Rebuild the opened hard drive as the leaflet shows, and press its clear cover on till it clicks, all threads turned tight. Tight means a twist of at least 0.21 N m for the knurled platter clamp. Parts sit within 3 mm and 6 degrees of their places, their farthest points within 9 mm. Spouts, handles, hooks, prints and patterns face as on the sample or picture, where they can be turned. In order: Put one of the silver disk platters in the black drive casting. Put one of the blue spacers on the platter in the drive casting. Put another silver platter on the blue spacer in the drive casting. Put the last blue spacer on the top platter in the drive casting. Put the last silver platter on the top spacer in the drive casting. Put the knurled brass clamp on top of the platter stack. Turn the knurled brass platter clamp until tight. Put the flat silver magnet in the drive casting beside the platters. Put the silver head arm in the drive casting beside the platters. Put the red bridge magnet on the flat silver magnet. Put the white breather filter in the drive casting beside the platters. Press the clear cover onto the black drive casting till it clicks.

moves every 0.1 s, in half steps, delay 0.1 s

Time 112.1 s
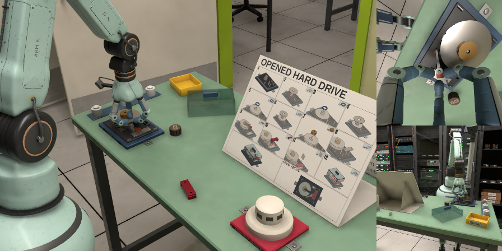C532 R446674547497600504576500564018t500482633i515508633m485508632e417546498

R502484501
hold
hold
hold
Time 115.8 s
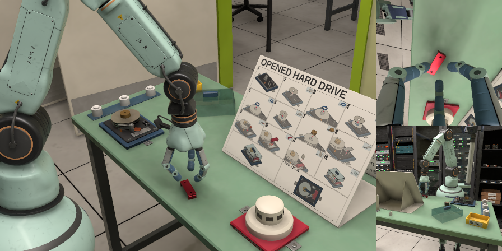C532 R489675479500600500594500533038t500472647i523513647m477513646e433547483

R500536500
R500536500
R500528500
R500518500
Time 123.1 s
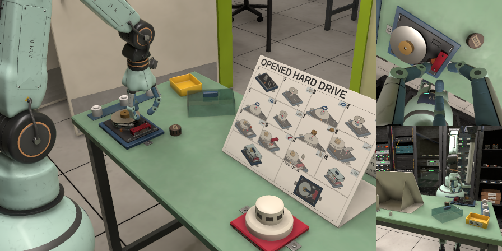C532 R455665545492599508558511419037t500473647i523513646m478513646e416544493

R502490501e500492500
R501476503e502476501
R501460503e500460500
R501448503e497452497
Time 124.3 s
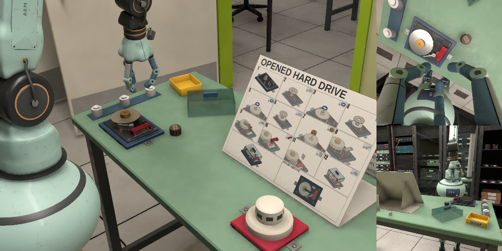C532 R455642545492599509558512419037t500473647i523513646m478513646e417522494

R497504497
hold
hold
R502496501500500500500
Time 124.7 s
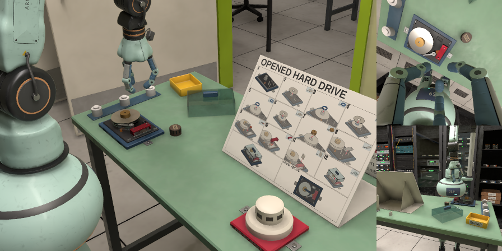C532 R454643544492599508558511419037t500473647i523513646m478513646e419519495

hold
B501496500
B501489500
B502482500
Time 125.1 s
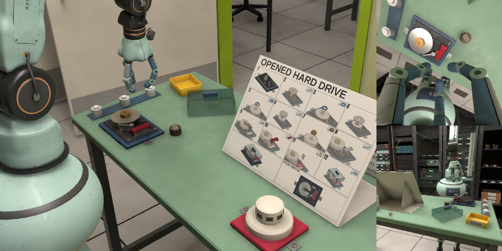C532 R455643544492599508558511419037t500473647i523513646m478513646e419519495

B503476500
B504471500
B504468500
B504466501
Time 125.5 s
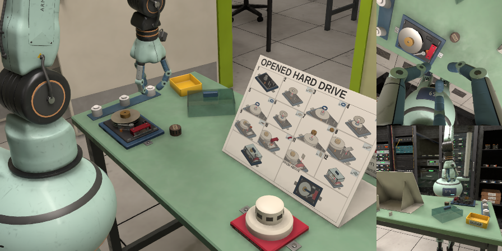C532 R466643540492599508558511419037t500473647i523513646m478513646e428519491

B504466501
B504467500
B503469500
B503473500
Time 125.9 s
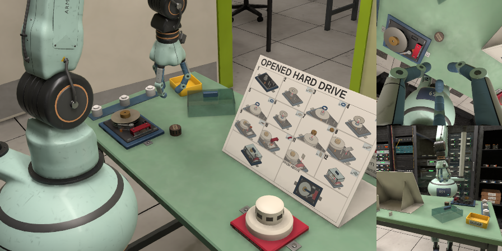C532 R479643533492599508558511419037t500473647i523513646m478513646e441519484

B503477500
B502483500
B501490500
hold
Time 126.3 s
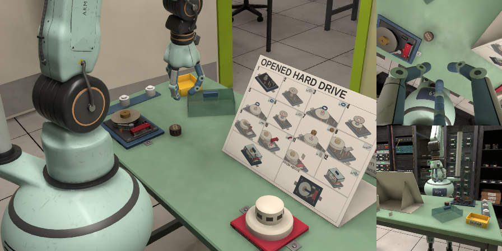C532 R487643529492599508558511419037t500473647i523513646m478513646e450519480

hold
hold
hold
hold
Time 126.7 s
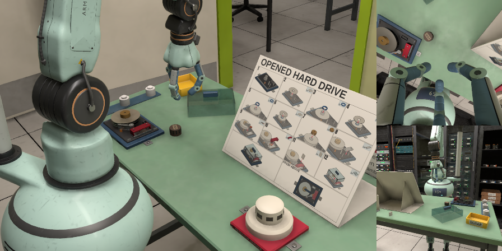C532 R487643529492599508558511419037t500473647i523513646m478513646e451519479

R519504515t500506500i497498501m503497501
R538510533498502499500
R561518550498506499500t500506500i496497500m504497500
R576520564498506499500t500505500i495497500m505497500
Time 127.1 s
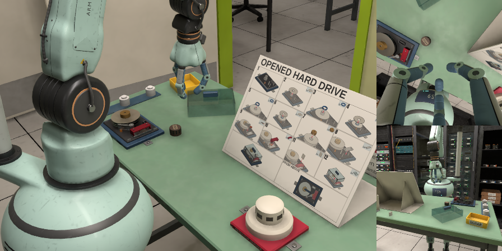C532 R493644534492599507557510418030t500479647i521512647m480511647e454521483

R583522569499506497500t500503499i496497498m505498498
R585522570497506497500t500509496i488493494m512493494
R584520567497508497500t500503498i496498498m504498498
R586522566499508497500t500507498i492496497m508496497
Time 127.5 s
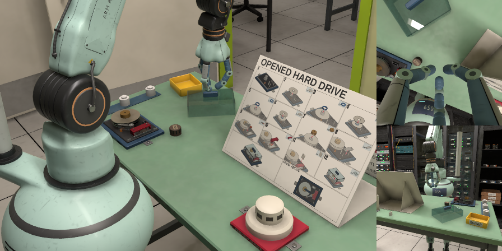C532 R511649548494600505553508415012t500485645i512507644m488507644e467530495

R588524558499506497500t500508497i491495496m509495496
R595526548499506497500t500496502i505503503m495503503
R600528531500506496500i507504504
R602530512498508495500
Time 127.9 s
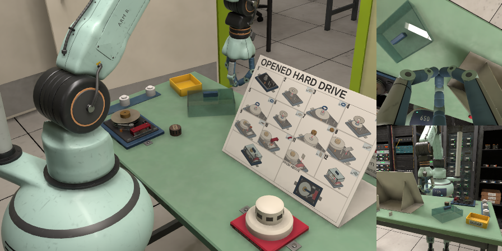C532 R531654559495600504549506413007t500488644i510506644m491505644e479543506

R602532490497508497500
R601532472499506497500
R596532454500506496500
R588530443498506495500
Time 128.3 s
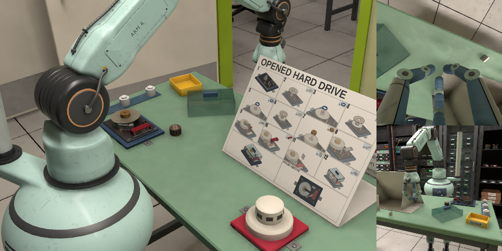C532 R552661556497600502544503410019t500483646i515509646m485509646e492557508

R584530437497506497500
R581530434497508497500
R578530437
R573530441499504497500
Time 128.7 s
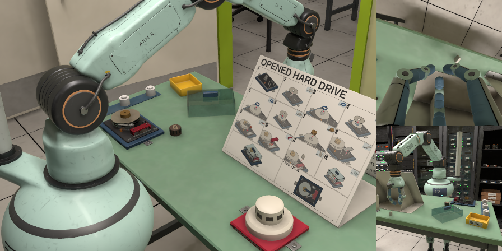C532 R570667542499600500539501408019t500483646i515509646m484509647e503566504

R553530456
R530524474
R510512492
R503504499
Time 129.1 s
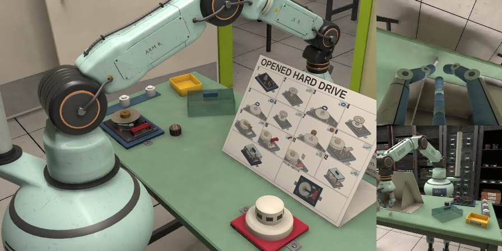C532 R580673534499600500538500408019t500483646i515509646m484509647e510574499

hold
hold
R495514502501502498500
R491528505501504498500
R491536505
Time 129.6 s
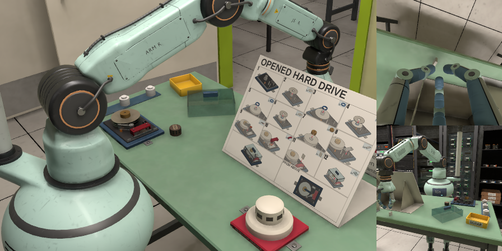C532 R580674534500600500538500407019t500483646i515509646m484509647e510574500

R497536503
R497530501
R500520500
hold
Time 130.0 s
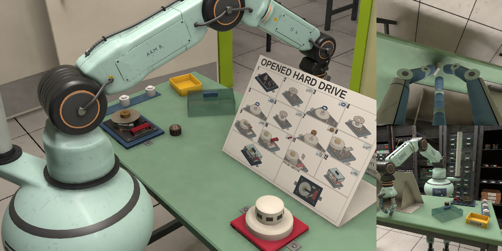C532 R579682535500600500537500407019t500483646i515509646m484509647e510578501

hold
hold
Rt500504500i496498500m504498500
hold
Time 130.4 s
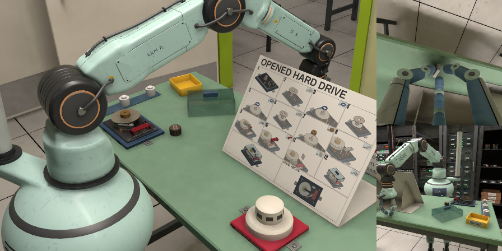C532 R579682535500600500537500407019t500483646i515509646m485509647e511578501

Rt500504500i496498500m504497500
Rt500504500i496497500m504497500
Rt500504500i496497500m504497500
Rt500501500i499499500m501499500
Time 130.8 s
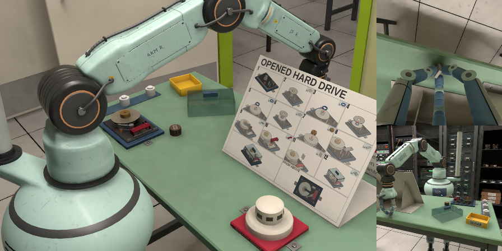C532 R579682535500600500537500407010t500487647i511507647m489507647e511578501

Rt500503498i496497497m505497497
Rt500507496i492495494m508495494
Rt500509495i490494493m510494493
Ri493494495m507494495
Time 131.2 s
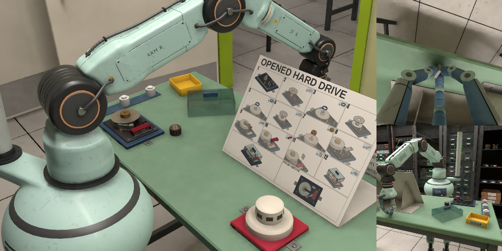C532 R579682535500600500537500407005t500488646i507506645m493505645e511578501

R500496500i493494496m507494496
R500490500
R500480500
R500472500
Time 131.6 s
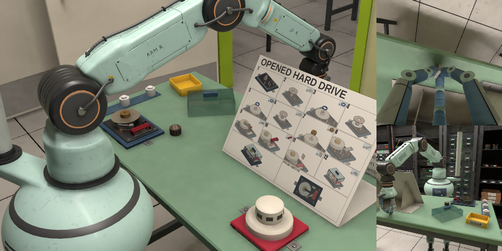C532 R579681535500600500537500407003t500488646i507505645m493505645e510578501

R500476500
R500488500
hold
hold
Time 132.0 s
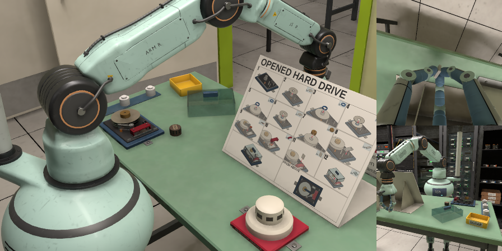C532 R579677535500600500537500407003t500488646i506505645m493505645e510575500

hold
R477500511499490502500
R454498523497478505500
R429496535497464507500
R412498543498454510500
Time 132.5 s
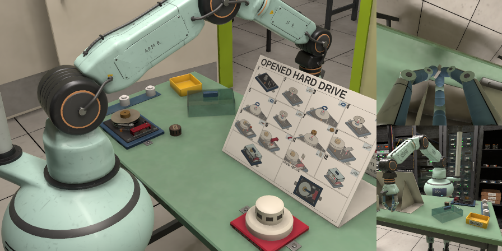C532 R574677538499600500544500410003t500488646i506505645m493505645e508573502

R404496551499450511500
R404496551501450512500
R402496550501450512500
R402496550502448514500
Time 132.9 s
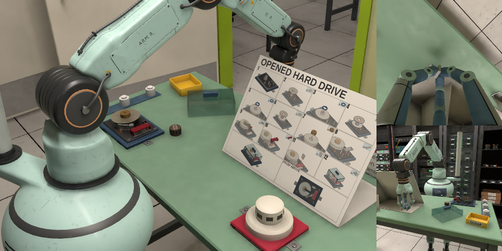C532 R554676548492600497573504431003t500488646i506505645m493505645e500566508

R405496549502450514500
R403496548503450512500
R399496542505450513500
R399496533506452516500
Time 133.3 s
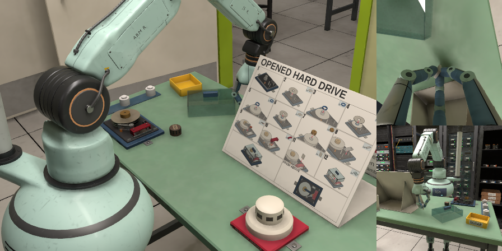C532 R533675558485599494592512464003t500488646i506505645m493505645e491562515

R398496517506452516500
R395496504509452515500
R392496496509452515500
R391496492509452515500
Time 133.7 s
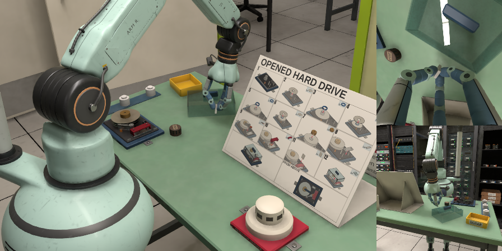C532 R510675563477597492597523500003t500488646i506505645m493505645e482556518

R392494490510452516500
R393496488512452517500
R395496489512452517500
R394496491510456516500
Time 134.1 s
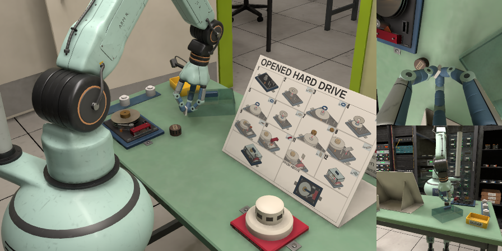C532 R486674561470595490587531537003t500488646i506505645m493505645e473550519

R397498490508470512500
R405500491506484507500
R431504492
R460510497
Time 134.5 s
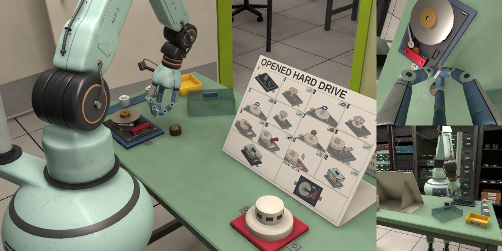C532 R464673559465593488573535559003t500488646i506505645m493505645e463545520

R485508500
R496504500499500502500
R500500500
hold
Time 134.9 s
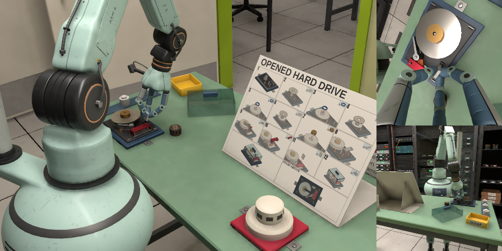C532 R458675559465593488573535559003t500488646i506505645m493505645e461545521

hold
R502504501501500503500
R502508501503500503500
hold
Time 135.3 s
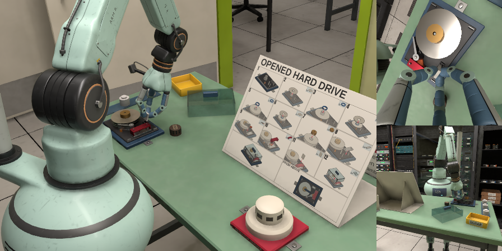C532 R458675559463592489572536559003t500488646i506505645m493505645e462546521

Ri494493495m506493495
R500500500
hold
hold
R500504500
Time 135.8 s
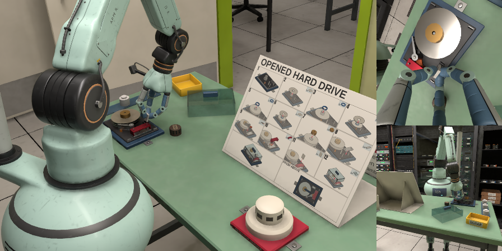C532 R458676559463592489572536559003t500487646i507505644m493505644e462546521

R500506500
R500506500
R501506498503500499500
R501504498505500494500
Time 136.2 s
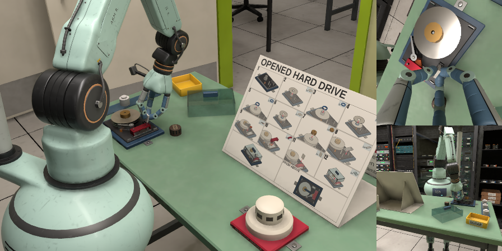C532 R458677559463592489572536559003t500487646i507505644m493505644e462547522

R499500497508502486500
R495500496508502477500
R493502497507504470500
R489504499502502466500i493495496m507495496
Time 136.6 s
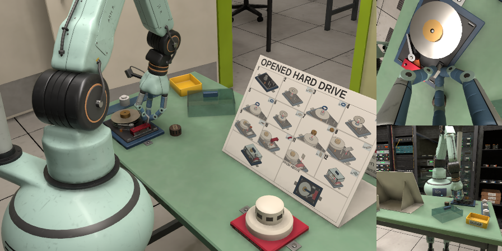C532 R458677558475597495577523560003t500487646i506504644m493504644e459543520

R488504501499500469500
R493502501498500481500
hold
hold
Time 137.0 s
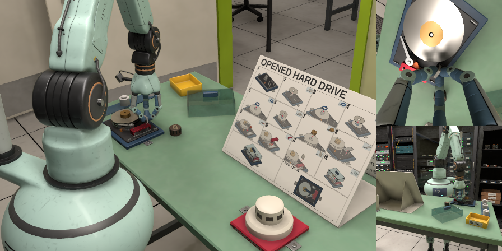C532 R457678558493600495580509559003t500488646i506505644m494505645e452540519

R500502500
hold
R500504500499502502500
R500508500
